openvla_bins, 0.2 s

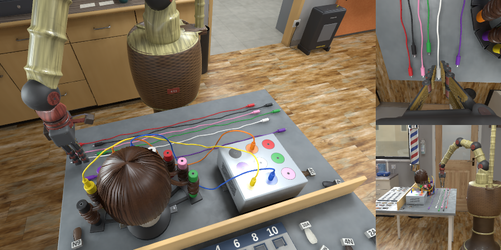R -367 110 757, -1 67 74, 34 70 -63, 12. Base. Camera 674, -2 -68 -74

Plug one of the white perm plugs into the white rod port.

130 104 100 149 92 97 0 128 128 128
